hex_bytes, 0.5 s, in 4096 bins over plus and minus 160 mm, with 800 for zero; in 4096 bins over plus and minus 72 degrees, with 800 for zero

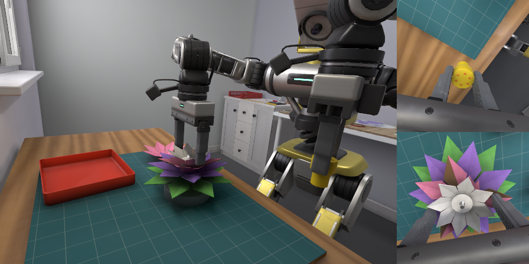R -10 179 479, -1 100 0, -52 0 86, 91. L 191 114 298, 0 100 0, 66 0 75, 32. Base. Camera 1057, 2 26 96, 100 -7 0

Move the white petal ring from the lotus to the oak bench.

800800800800800800416800800800800800800FD3800800800
